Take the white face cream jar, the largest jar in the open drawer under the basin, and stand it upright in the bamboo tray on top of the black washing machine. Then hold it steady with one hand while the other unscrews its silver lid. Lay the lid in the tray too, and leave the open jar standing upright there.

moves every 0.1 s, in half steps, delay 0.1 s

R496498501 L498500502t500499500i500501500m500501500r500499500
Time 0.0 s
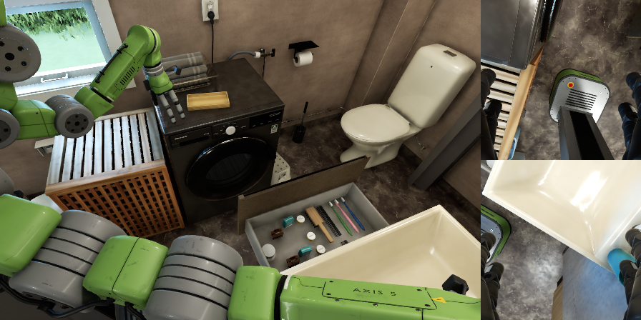C548 R566628263506599510582501443126t518426647i518574647m482574647r482426647e490586273 L439652445510599499561493421126t518574647i518426647m482426647r482574647e386618391

R495494503498490498500 L506498491500502498500t500494500i500506500m500506500r500494500
R492488509498472491500 L521496476500504498500t500488500i500512500m500512500r500488500
R488478516497448485500 L544492456501506496500t500489500i500511500m500511500r500489500
R485472523494424480500 L564488436503510495500t500491500i500511500m500511500r500489500
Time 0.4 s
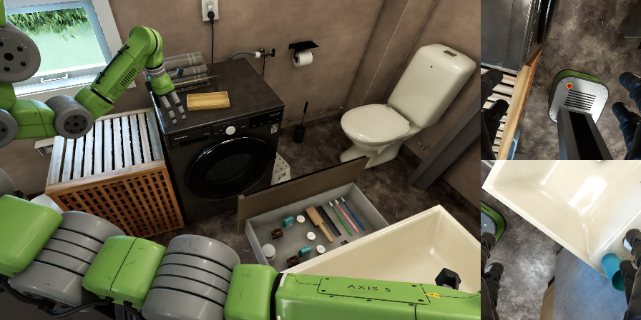C548 R566626264508599510589497454126t518426647i518574647m482574647r482426647e489586273 L442652442511599499559493420113t518564647i518435647m482435647r482564647e386618390

R484464527489408475500 L578486420503512495500t500494500i500511500m500511500r500489500
R482462529483398472500 L586486412503512495500t500495500i500504500m500504500r500496500e521500496
R481460531479394471500 L591484409502514492500t500495500i500504500m500504500r500496500e531504498
R483460533477392473500 L593484409502514492500t500501500i500507500m500507500r500493500e539504500
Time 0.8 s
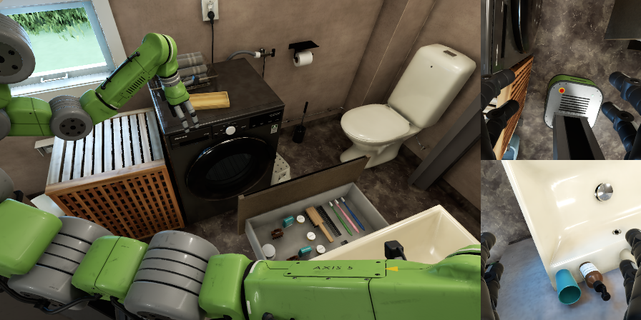C548 R563619269520597510595478521126t518426647i518574647m482574647r482426647e482589276 L459649425514599501552494415094t518556647i518445647m482445647r482555647e388617388

R483458533473392472500 L593484409504514493500t500488501i500527499m500527499r500473499e549500498
R481458533469394471500 L595482407504514491500t500499500i500501500m500501500r500500499
R481460531465396472500 L593482405504514491500t500492500i500505500m500505500r500495500
R481460531463396472500e468496518 L593482407502514492500t500503499i500487500m500487500r500513500
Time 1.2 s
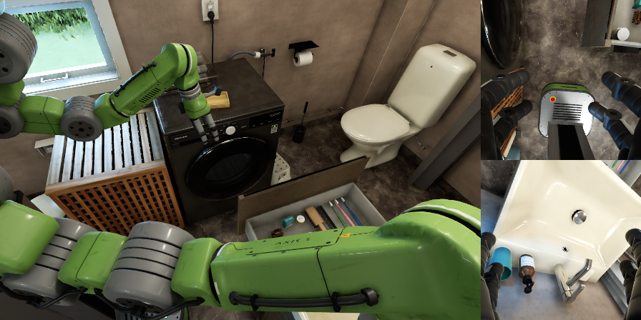C548 R560611276533594510547474584126t518426647i518574647m482574647r482426647e475590280 L479646405519598503543494410076t518550648i518458647m482458647r482543647e397617387

R481460531459398473500e468496518 L593482407502514492500
R481460533457400473500e466496515 L593482407504514491500
R483462533453402472500e470504516 L593484409504514491500i500497499m500497499e572480470
R483460533449402471500e479514514 L593482409504514491500e542482484
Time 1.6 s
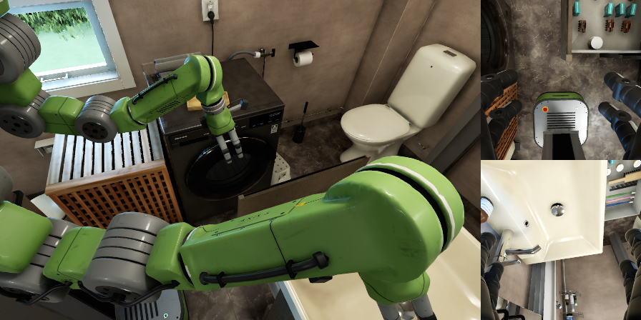C548 R557603282544589510474501597126t518426647i518574647m482574647r482426647e467590283 L499643386523597504533495406087t518552647i518449647m482449647r482551647e412614383

R481458531447404471500 L593482407506514491500
R479460532443406472500 L593482407506514493500
R481460531441410471500 L592480411506512493500
R483462531437410470500 L585482418504512491500
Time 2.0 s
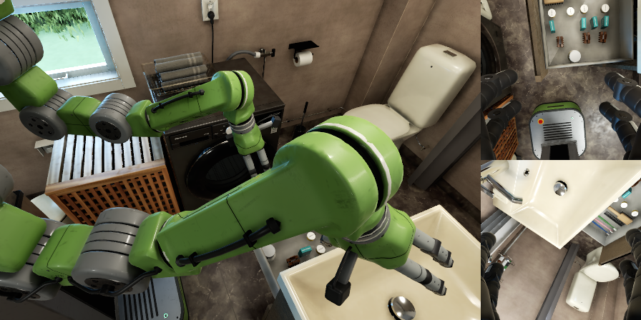C548 R555594289556583510426544550126t518426647i518574647m482574647r482426647e461592286 L518640366527596505524498403087t518552647i518448646m482448646r482552647e427607375

R481460533435412470500 L570484431504510491500
R479460532430416471500e486504509 L549488451502508492500e543484472
R479458534426418470500 L528492471501506494500
R481460533425420470500
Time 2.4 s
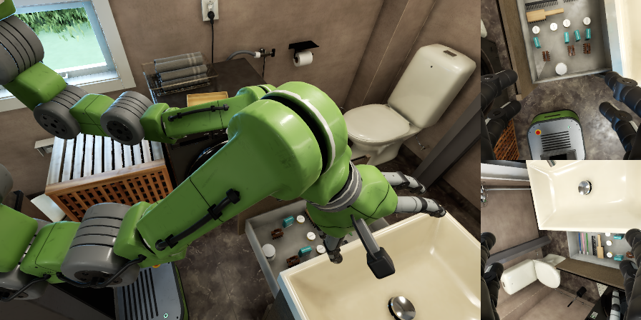C548 R552586295566574510430566474126t518426647i518574647m482574647r482426647e456593289 L532637353531595506518500402087t518552647i518448646m482448646r482552647e439600367

R483462533424422472500 L500498502
R483460533420424471500
R483462531420430471500
R484464529424436472500
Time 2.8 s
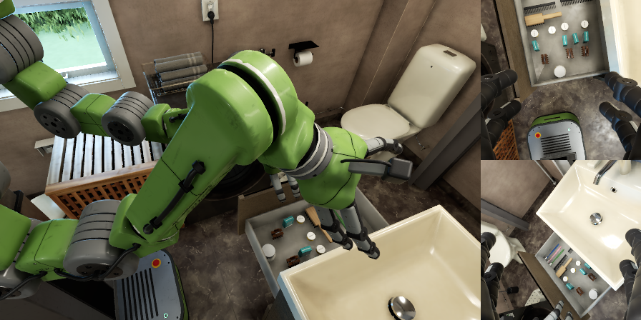C548 R549578302575565510475542413126t518426647i518574647m482574647r482426647e453597292 L533637352532595506517500401087t518552647i518448646m482448646r482552647e441599366

R485470523435448478500
R488478518452462484500
R492486511471478490500
hold
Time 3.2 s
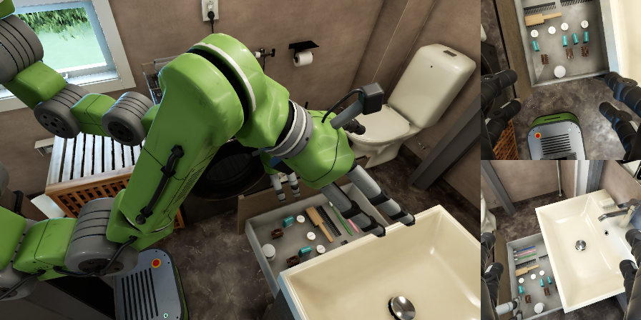C548 R547573306581558510511503401126t518426647i518574647m482574647r482426647e452599294 L533637352532595506517500401087t518552647i518448646m482448646r482552647e441600366

R496498501496498499500
hold
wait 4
R493496503 L496496501
L494496501
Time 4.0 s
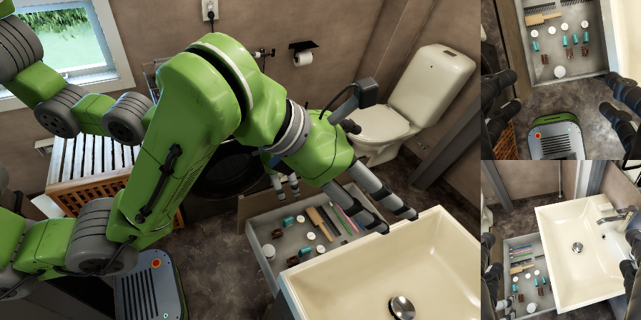C548 R547572306581558510512500401126t518426647i518574647m482574647r482426647e451599295 L533637352532595506517500401087t518552647i518448646m482448646r482552647e441600367

R495496503
hold
Re544530505
R496498501
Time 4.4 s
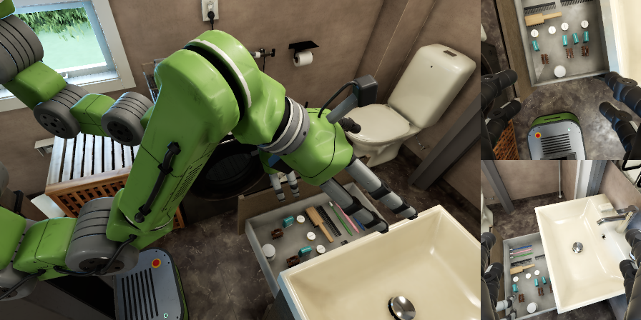C548 R547572306581558510512500401126t518426647i518574647m482574647r482426647e452599295 L533637352532595506517500401087t518552647i518448646m482448646r482552647e440600367

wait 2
R496502501 L498502502
R496508501e506514501 L498508502e504508501
R498514502e506520501 L497516504e504516501
R498522502e504526501 L495522503e502524500
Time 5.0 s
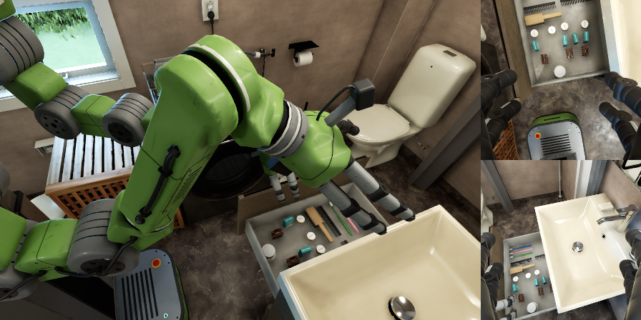C548 R546574306581558510512500401126t518426647i518574647m482574647r482426647e452600295 L533638352532595506517500401087t518552647i518448646m482448646r482552647e440600367

R498528502e502530500 L498528502e502530500
R496536501e502540500 L496536501e502538500
R496540501e502544500 L496542501e502542500
R496548501e500550500 L496548501e502546500
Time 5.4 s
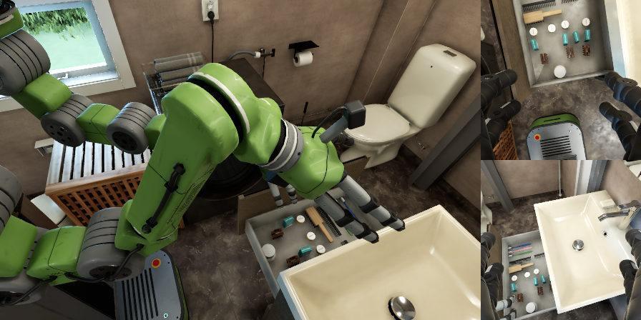C548 R547580306581558510512500401126t518426647i518574647m482574647r482426647e452606295 L533645353532595506517500401087t518552647i518448646m482448646r482552647e440607367

R498554502e498554500 L498554500e502550500
R498554502e498554500 L498554502e502550500
R496548501e500550500 L498550502e502548500
R496544501e502548500 L498544502e502546500
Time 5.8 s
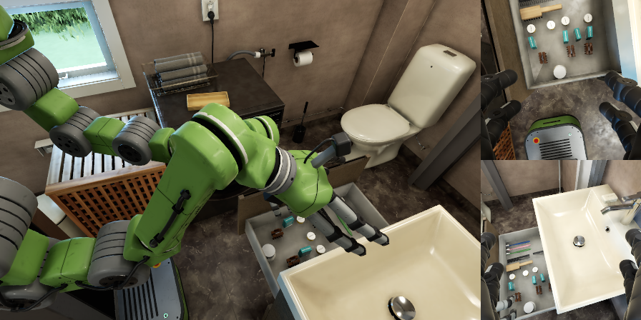C548 R547592306581558510512500401126t518426647i518574647m482574647r482426647e452617295 L533657352532595506517500401087t518552647i518448646m482448646r482552647e440617367

R496546501e502548500 L496544501e502546500
R497546504e502548500 L496544501e502546500
R498544502e502546500 L498546502e502546500
R498544502e502546500 L498544502e504544501
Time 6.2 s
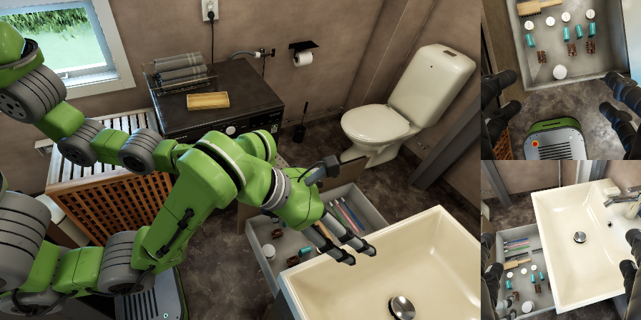C548 R547602307581558510512500401126t518426647i518574647m482574647r482426647e451627295 L532666352532595506517500401087t518552647i518448646m482448646r482552647e440627367

R496540501e502544500 L498542502e504542501
R496542501e500544500 L498542502e502544500
R496540501e500544500 L498540502e502544500
R498544502e500546500 L496544501e502544500
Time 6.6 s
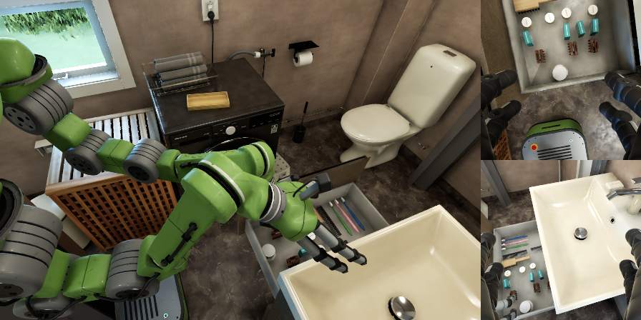C548 R546611306581558510512500401126t518426647i518574647m482574647r482426647e451636295 L533676353532595506517500401087t518552647i518448646m482448646r482552647e440636367

R498542502e502544500 L496542499e502542500
R498540502e502544500 L498542500e502542500
R496538501e502542500 L498538502e504540501
R496538501e502542500 L498538502e502540500
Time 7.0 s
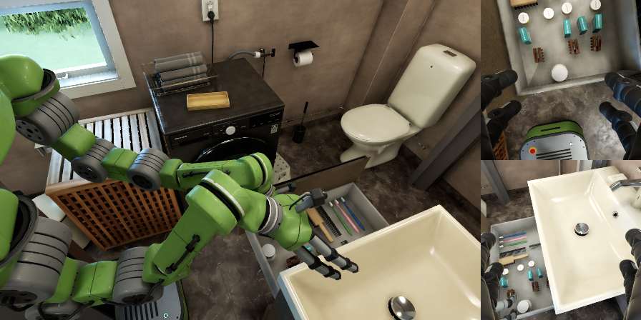C548 R547620306581558510512500401126t518426647i518574647m482574647r482426647e452646295 L533685352532595506517500401087t518552647i518448646m482448646r482552647e440646367

R496542501e500544500 L498542502e502542500
R498542502e500544500 L498542502e502542500
R498538502e502542500 L498540502e502540500
R498536502e502540500 L498536502e502538500
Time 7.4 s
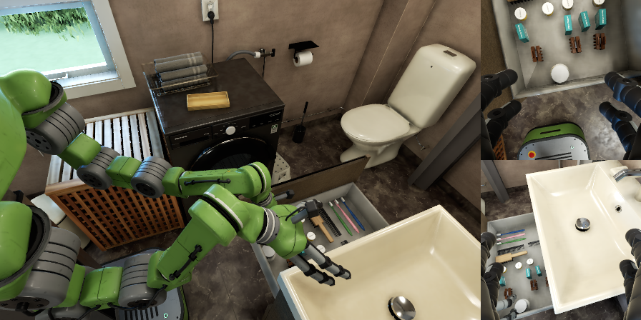C548 R546629306581558510512500401126t518426647i518574647m482574647r482426647e451655295 L533694353532595506517500401087t518552647i518448646m482448646r482552647e440654367

R498536502e500540500 L496536501e502538500
R496536501e500538500 L496536499e502538500
R496536501e502540500 L498536500e502538500
R498538502e502542500 L498538502e504538501
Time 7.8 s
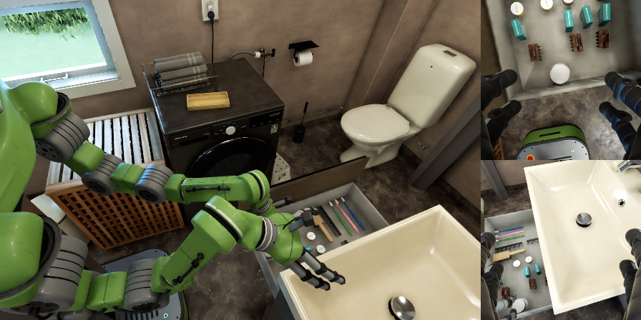C548 R546637307581558510512500401126t518426647i518574647m482574647r482426647e451663295 L532702352532595506517500401087t518552647i518448646m482448646r482552647e440663367

R498540502e500542500 L498540502e502540500
R498538502e500540500 L498540502e502540500
R496536501e500540500 L498538502e502538500
R498536500e502540500 L498536502e502538500
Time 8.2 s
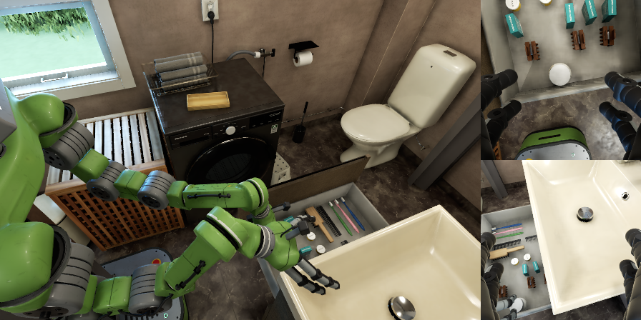C548 R546645307581558510512500401126t518426647i518574647m482574647r482426647e451671295 L532710353532595506517500401087t518552647i518448646m482448646r482552647e440671367

R498536500e502538500 L498534500e502538500
R498534502e502538500 L498534500e502536500
R496534501e500536500 L498534500e502534500
R496534501e500538500 L498534502e502536500
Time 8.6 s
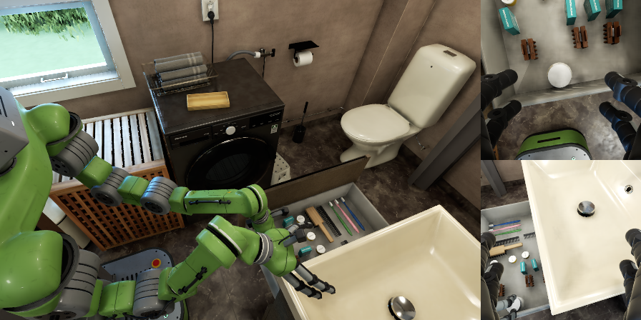C548 R546653306581558510512500401126t518426647i518574647m482574647r482426647e452679295 L533718352532595506517500401087t518552647i518448646m482448646r482552647e440679367

R498536502e500538500 L498536502e502538500
R498534502e502538500 L498534502e502536500
R498530502e504534501 L498530502e502532500
R498522502e506528499 L498522502e504528499
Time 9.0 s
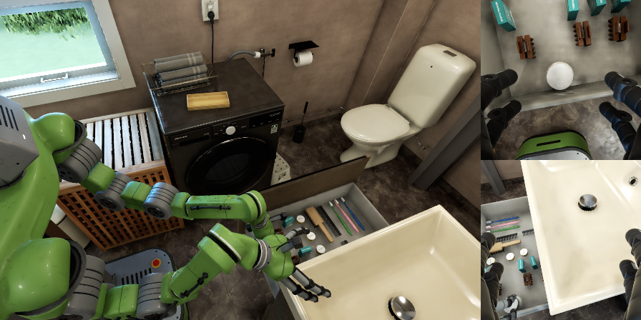C548 R546661307581558510512500401126t518426647i518574647m482574647r482426647e452687295 L533726353532595506517500401087t518552647i518448646m482448646r482552647e440687367

R498514502e504520499 L498514502e504522499
Re502510500 L498506500e504512499
L498500500e504502501
Le502498500
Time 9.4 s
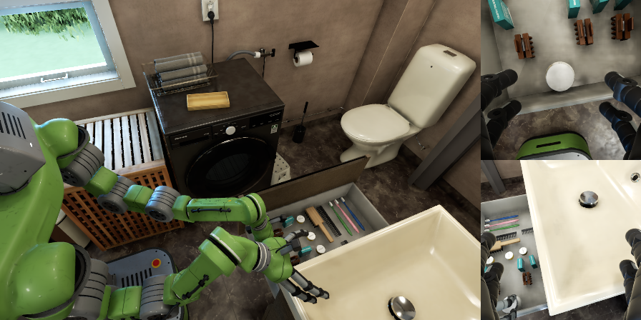C548 R546663307581558510512500401126t518426647i518574647m482574647r482426647e452691295 L533728353532595506517500401087t518552647i518448646m482448646r482552647e441691367

Re500504498 Le502498500
hold
Lt500498500i500501500m500501500
L500508502497496504500t500493500i500506500m500506500r500496500
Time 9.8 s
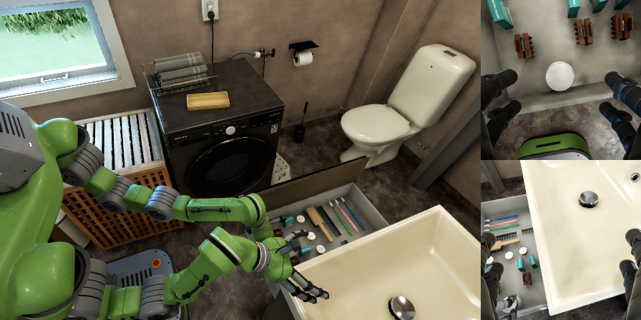C548 R546663307581558510513500401126t518426647i518574647m482574647r482426647e452691295 L533728352532595506517500401087t518552647i518448646m482448646r482552647e440691367

L505522503494490509500t500494500
L511544506493484515500t500497500i500505500m500505500r500496500
L517560508492480521500i500505500m500505500r500496500
L514576509491480523500i500505500m500505500r500496500
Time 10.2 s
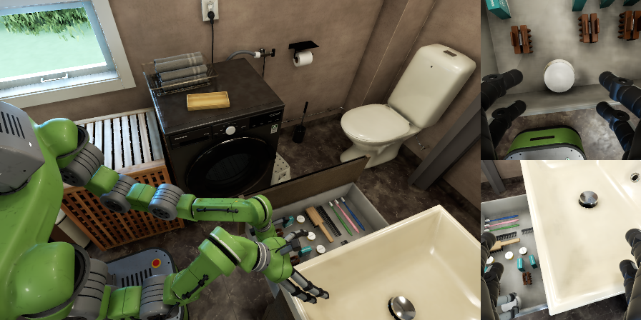C548 R546663307581558510512500401126t518426647i518574647m482574647r482426647e452691295 L534735353524597504525498403076t518546647i518454646m482454646r482548647e444689367

L509582506492482519500t500498500i500505500m500505500r500495500
L499578504495488513500t500497500i500505500m500505500r500495500
L496564501t500496500i500505500m500505500r500495500
L494552499498500502500t500495500i500505500m500505500r500495500
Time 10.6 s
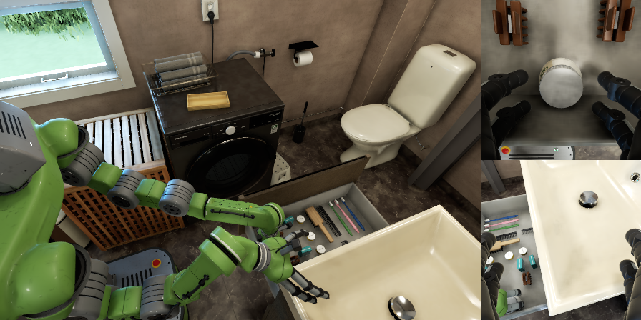C548 R547663307581558510512500401126t518426647i518574647m482574647r482426647e452691295 L536751354510599502536498407068t518544647i518460646m482460646r482543647e453683367

L494542499t500495500i500505500m500505500r500495500e502520500
L498524502t500495500i500505500m500505500r500495500e500514500
L498512502t500495500i500505500m500505500r500495500e498508500
Lt500495500i500505500m500505500r500495500e498502498
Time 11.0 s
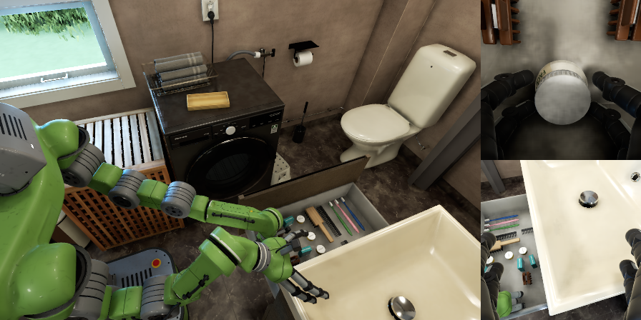C548 R547664307581558510512500401126t518426647i518574647m482574647r482426647e453691295 L535759354509600501536498407056t518538647i518466646m482466646r482537647e454686367

Lt500495500i500505500m500505500r500495500
Lt500495500i500505500m500505500r500495500
Lt500495500i500505500m500505500r500495500
Lt500495500i500505500m500505500r500494500
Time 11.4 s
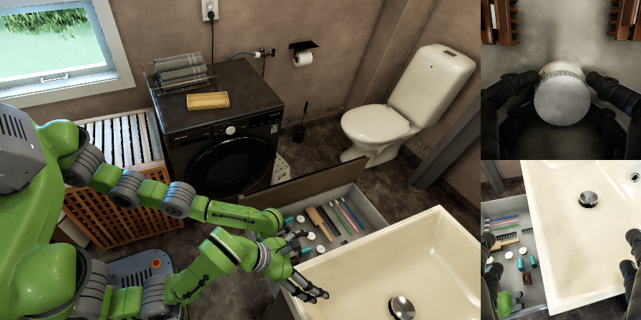C548 R546663307581558510512500401126t518426647i518574647m482574647r482426647e453691295 L535759354510600501536498407044t518531647i518471646m482471646r482532647e454686367

Lt500495500i500505500m500499500r500494500
Lt500498500i500501500m500499500r500499500
Lt500494498i500509497m500510497r500490497
Lt500488496i500518494m500521494r500482494
Lt500484494i500524491m500526491r500475491
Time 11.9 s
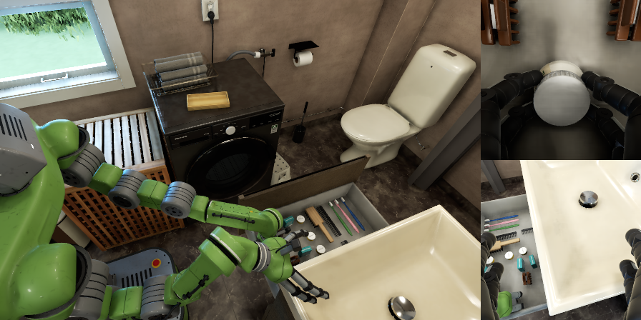C548 R547663307581558510512500401126t518426647i518574647m482574647r482426647e453691295 L535759354509600501536498407036t518527647i518475646m482473646r482528647e454686367

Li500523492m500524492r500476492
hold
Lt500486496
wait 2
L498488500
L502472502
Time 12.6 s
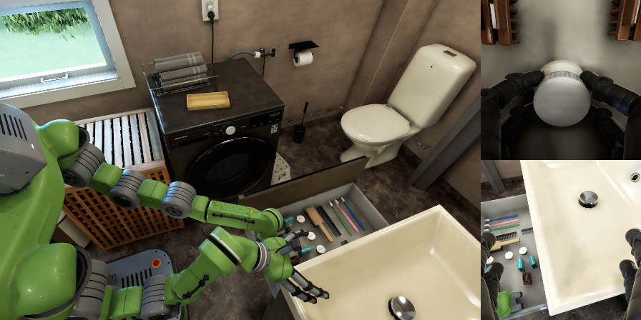C548 R547663307581558510512500401126t518426647i518574647m482574647r482426647e453691295 L535759354509600501536498407034t519526646i518476646m482474646r482528646e454686367

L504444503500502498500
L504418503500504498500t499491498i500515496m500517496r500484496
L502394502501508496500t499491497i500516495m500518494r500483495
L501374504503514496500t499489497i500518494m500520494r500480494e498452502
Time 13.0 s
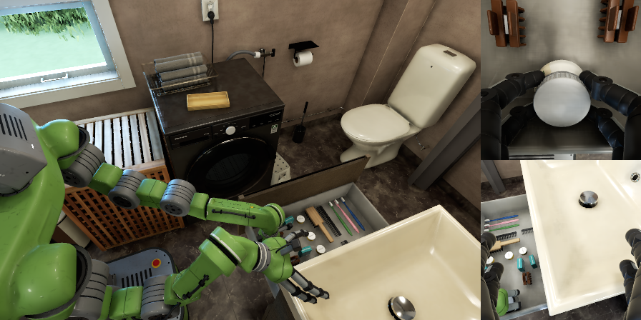C548 R547663307581558510512500401126t518426647i518574647m482574647r482426647e453691295 L536749354510599501534498406033t519525646i518476646m482474646r482528646e454682368

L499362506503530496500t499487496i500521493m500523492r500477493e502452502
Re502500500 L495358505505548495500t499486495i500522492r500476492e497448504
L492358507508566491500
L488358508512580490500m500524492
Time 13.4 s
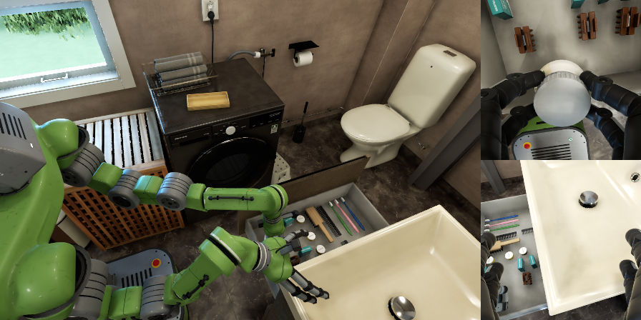C548 R547663307581558510512500401126t518426647i518574647m482574647r482426647e453691295 L537723355514599501514499401033t519526646i518476646m482474646r482528646e452673368

L487362514514588491500
L488370520516590491500
L486382536518590492500
L483396554522588492500e503464525
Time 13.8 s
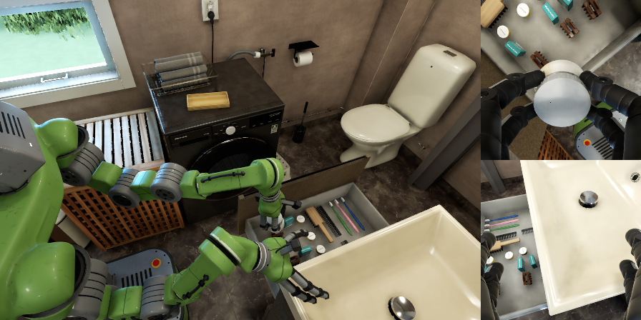C548 R546663307581558510512500401126t518426647i518574647m482574647r482426647e453691295 L535695357522598499456509411033t519526646i518476646m482474646r482528646e451663369

R493498513500498498500 L482414576526588495500e501474533
R490500531502494498500 L480434596527588496500e495476544
R482502558502488500500 L478452616529584498500e489480555
R475502583502480498500 L475470630529580500500
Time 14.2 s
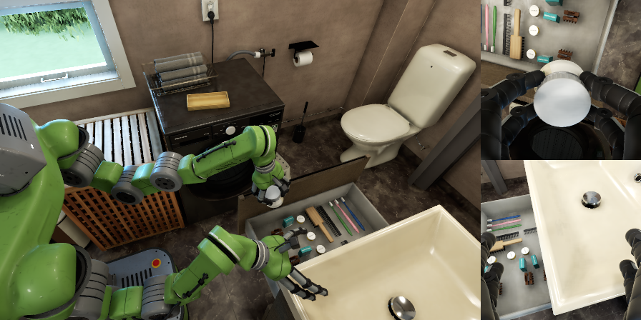C548 R546664309581557512514500401126t518426647i518574647m482574647r482426647e453692296 L532677371527596501413524457033t519526646i518477646m482474646r482528646e450657376

R470502606503476496500e493508513 L476482636528576502500e491500563
R467506620505472497500e490506516 L477488638530574502500e491498563
R461506627505472495500e488504516 L476490636530572504500e489496563
R457506628505472495500e484506517 L474492636530572504500e489498563
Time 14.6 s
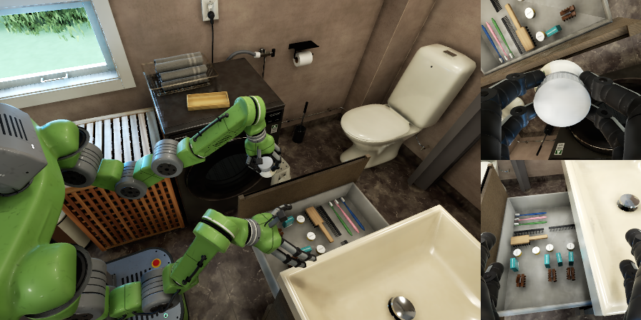C548 R541665330579556526530502405126t518426647i518574647m482574647r482426647e450693301 L528673399528596505405527515033t519526646i518477646m482474646r482528646e447657389

R455506628506470493500e486502518 L468490634529574506500e489498563
R452508625506470493500e487504514 L462490633531574508500e487498563
R448508624506472493500 L455492629529574510500e483496562
R444510621506472493500e492508519 L449494626528574512500e479496561
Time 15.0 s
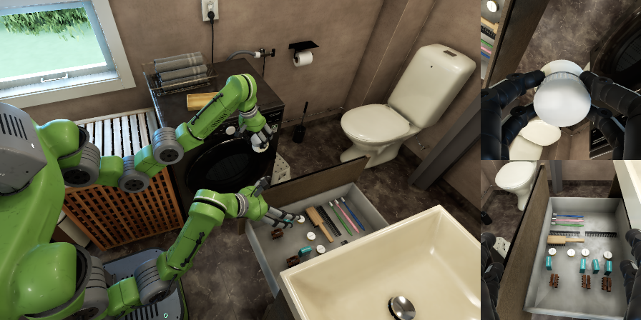C548 R532666357574552543549503413126t518426647i518574647m482574647r482426647e445695307 L522672428528595510426515566033t519526646i518477646m482474646r482528646e444656402

R442508621506472493500e489506512 L439494624528576512500e475496560
R439508616506472493500 L432492619526574514500e472496557
R433508615508474493500 L425494615523574517500e470494557
R432508612508474493500 L420496610523574519500e470494555
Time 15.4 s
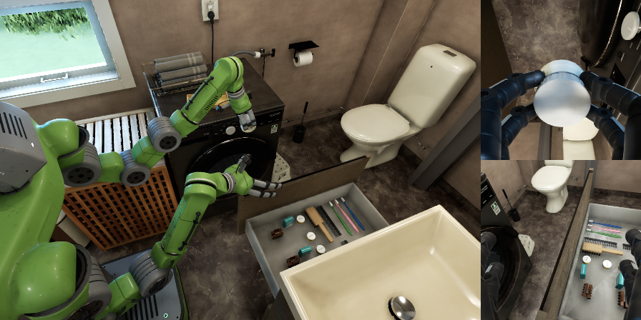C548 R520668383566547558565503424126t518426647i518574647m482574647r482426647e440696313 L510671454526596513470495595033t519526646i518476646m482474646r482528646e438655415

R428508610508472493500e494508519 L413498604521572519500e465494552
R424508609509472494500 L406498599518572520500e463494550
R421510604509474494500 L399496591516570520500e460490547
R418510601509474494500e492510517 L396498587514568521500e458492544
